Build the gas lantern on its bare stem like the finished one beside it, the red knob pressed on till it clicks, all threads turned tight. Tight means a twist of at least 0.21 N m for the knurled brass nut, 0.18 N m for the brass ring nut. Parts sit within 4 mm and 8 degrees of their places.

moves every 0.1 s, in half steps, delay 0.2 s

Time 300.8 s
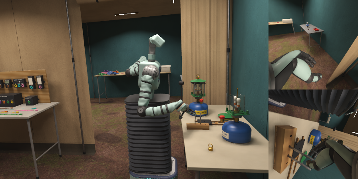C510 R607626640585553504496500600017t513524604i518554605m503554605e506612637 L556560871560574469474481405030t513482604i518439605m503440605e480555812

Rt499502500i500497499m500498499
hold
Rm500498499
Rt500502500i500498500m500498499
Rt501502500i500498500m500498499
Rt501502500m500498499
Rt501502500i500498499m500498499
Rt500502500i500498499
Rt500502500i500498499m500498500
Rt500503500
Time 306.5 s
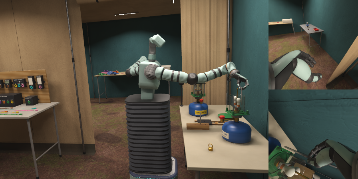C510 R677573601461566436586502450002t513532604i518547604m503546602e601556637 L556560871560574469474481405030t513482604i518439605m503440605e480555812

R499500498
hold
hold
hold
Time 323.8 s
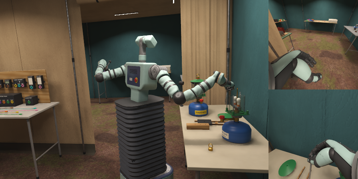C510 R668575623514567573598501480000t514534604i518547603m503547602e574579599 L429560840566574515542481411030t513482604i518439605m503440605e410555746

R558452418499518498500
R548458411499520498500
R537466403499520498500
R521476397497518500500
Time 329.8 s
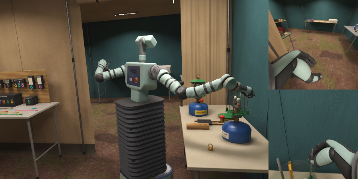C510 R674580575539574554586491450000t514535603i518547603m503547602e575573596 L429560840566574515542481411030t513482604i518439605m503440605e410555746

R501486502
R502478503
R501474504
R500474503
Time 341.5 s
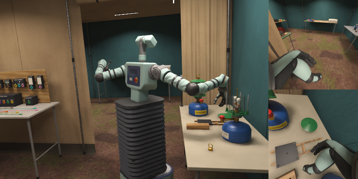C510 R653615653445583496578554531044t513511604i518567606m503568605e595573611 L429560840566574515542481411030t513482604i518439605m503440605e410555746

R470570587487478499500
R472570583491480497500
R473570577492482496500e500552556
R477562562495486496500e495546549
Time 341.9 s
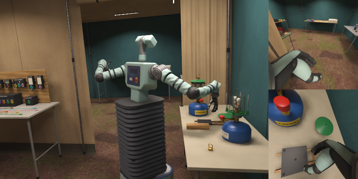C510 R646631671447582478572558538044t513511604i518567606m503568605e599582622 L430560840566574515542481411030t513482604i518439605m503440605e410555746

R485550545498492497500e494534536
R490534524499496498500e494520523
R494520509
R498510504
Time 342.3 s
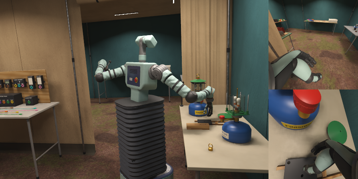C510 R643643681450582471570558541044t513511604i518567606m503568605e598590631 L429560841566574515542481411030t513482604i518439605m503440605e410555746

hold
hold
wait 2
R499498498
R499498496
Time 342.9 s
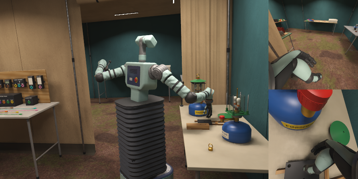C510 R643645682450582471570557542044t513511604i518567606m503568605e597591632 L429560840566574515542481411030t513482604i518439605m503440605e410555746

hold
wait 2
Rt500506500i500495500m500495500
R500498500
Ri500495500m500495500
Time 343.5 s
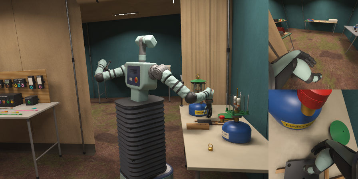C510 R642645681450582471570557542042t513512605i518567606m503567605e597591632 L429560840566574515542481411030t513482604i518439605m503440605e410555746

Rt500501500i500498500m501500500
Rt500503499i500497499m500499500
Rt499501500i500499500m500498500
Rt500502500i500497500m500499500
Rt500502500
R499502498t500501500i500499500m500499500
R498508497t500499500i500501500
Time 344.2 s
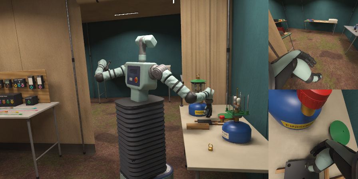C510 R642645682450582471570557542030t513518604i518560605m504562605e597591632 L429560840566574515542481411030t513482604i518439605m503440605e410555746

R498512497499500498500
R499514496t500499500
R498514494
R497514495500498500500
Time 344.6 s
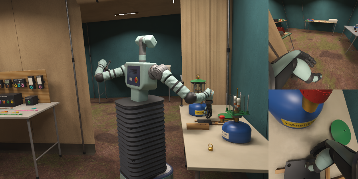C510 R642647681451582471571557541030t513518604i518560605m503561605e596592632 L429560840566574515542481411030t513482604i518439605m503440605e410555746

R498514497
R499512496
R499508496
hold
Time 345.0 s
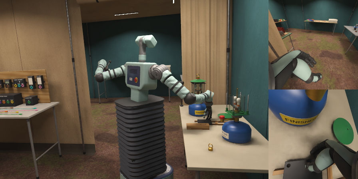C510 R642651680451582470570557542030t513518604i518560605m503561605e595593632 L429560840566574515542481411030t513482604i518439605m503440605e410555746

R498504497
Ri500502500m500501501
hold
hold
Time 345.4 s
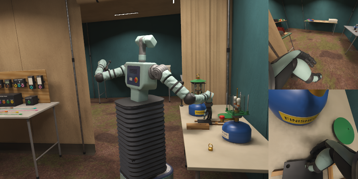C510 R642651680452582471571557542029t513518604i518559605m504560605e595593632 L429560841566574515542481411030t513482604i518439605m503440605e410555746

R496502488
R495500479m500502501
R494500477i500503501
R496498483
R498494490496500505500
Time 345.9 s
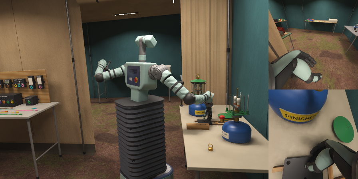C510 R641651677451582471571557542030t513518604i518560605m504560605e594592629 L429560841566574515542481411030t513482604i518439605m503440605e410555746

R501488494494500512500m499502500
R504484499490496517500
R504482499488492518500i500499499
R503486500490484514500m500499500
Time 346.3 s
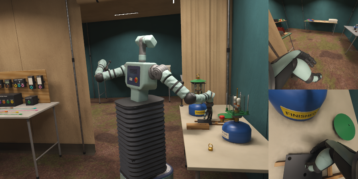C510 R641649675446577466566564540032t513518604i518562606m503563606e597591631 L429560840566574515542481411030t513482604i518439605m503440605e410555746

R500492500491476508500
R500494500495472506500i500499500m501498499
R499494498495470506500
R499496498495470506500
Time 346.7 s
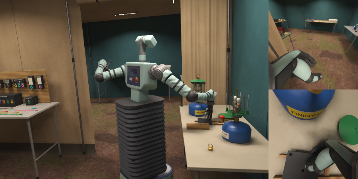C510 R641647675446570453553572545031t513518604i518561605m503562606e601589635 L430560841566574515542481411030t513482604i518439605m503440605e410555746

R500496500493472507500m500499500
R500496500493470505500
R500496500495466503500m500499500
R499498498495466503500
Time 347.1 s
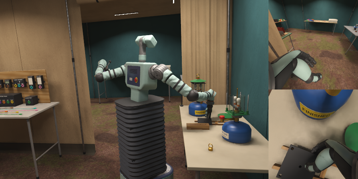C510 R642647674456565438538576552030t513518604i518561605m504561605e603588638 L430560841566574515542481411030t513482604i518439605m503440605e410555746

R499498498495468503500m500499500
R499496498497480502500
R499496498497492500500
R500498500
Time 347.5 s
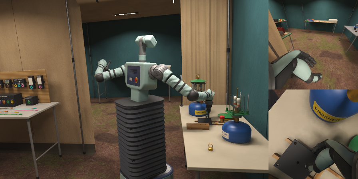C510 R642647674469562428524579557030t513518604i518561605m504561605e603588639 L429560841566574515542481411030t513482604i518439605m503440605e410555746

R500498500
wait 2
R500498497
R499498496
R498498494
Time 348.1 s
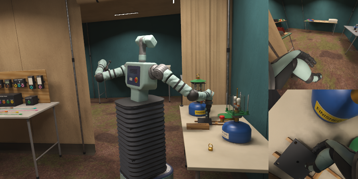C510 R642647674470561427524579557030t513518604i518561605m504561605e603588640 L429560841566574515542481411030t513482604i518439605m503440605e410555746

hold
hold
hold
Rt500504500i500496500m500495500
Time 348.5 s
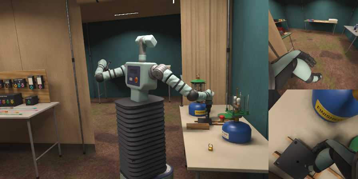C510 R642647673470561427524579557030t513518604i518561605m504561605e603588639 L429560840566574515542481411030t513482604i518439605m503440605e410555746

hold
Rt500504500i500495500m500495500
Rt500504500i500495500m500500499
Rt500504500i500495500
Rt500504500i500495500m500502500
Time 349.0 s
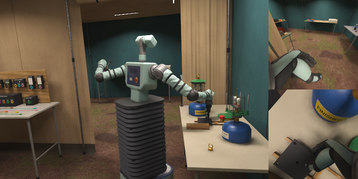C510 R642647673470561427524579557022t513522604i518556605m504556606e603588639 L429560841566574515542481411030t513482604i518439605m503440605e410555746

Rt500503500i500501500
Rt500504500i500502500
hold
Rt499504500
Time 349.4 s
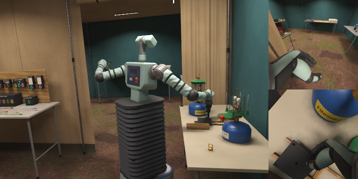C510 R642647673470561427524579557017t513526604i518554605m504558605e603588639 L429560841566574515542481411030t513482604i518439605m503440605e410555746

Rt499504500
hold
Rt500504500
Rt500504500
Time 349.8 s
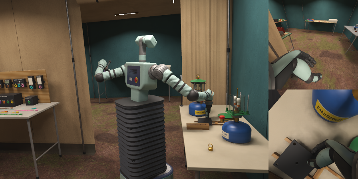C510 R642647673470561427524579557014t512530604i518555606m504558605e603588639 L429560841566574515542481411030t513482604i518439605m503440605e410555746

Rt500504500
Rt500504500
Rt501509497i499492498m500496499
Rt503523487i499482493m500491496
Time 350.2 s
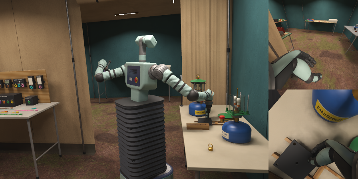C510 R642647673470561427524579557010t513535604i518555606m504558605e603588639 L429560841566574515542481411030t513482604i518439605m503440605e410555746

Rt506533475i499473487m500486494
Rt507533472i499472484m500487494
R499492498498500501500t506531475i499471484e500504503
R499482498495500503500t506529477m501486494
